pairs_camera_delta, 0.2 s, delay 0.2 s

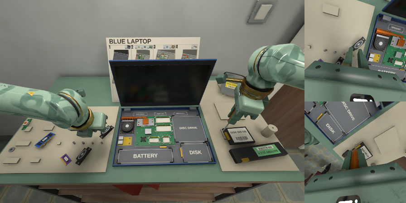R 272 56 453, 0 68 74, 34 -69 64, 17. L -202 103 501, 0 41 91, 100 -2 1, 16. Base. Head -1 47. Camera 509, 0 -68 -74

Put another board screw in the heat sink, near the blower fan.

R: position x=+0 y=+0 z=+0 rotation rx=+0.0 ry=+0.1 rz=-0.1 grip=-2 | L: position x=-65 y=+34 z=-5 rotation rx=+5.5 ry=-0.3 rz=+0.4 | base forward=+0 left=+0 turn_left=+0.0 | head pan=-0.1 tilt=+0.1
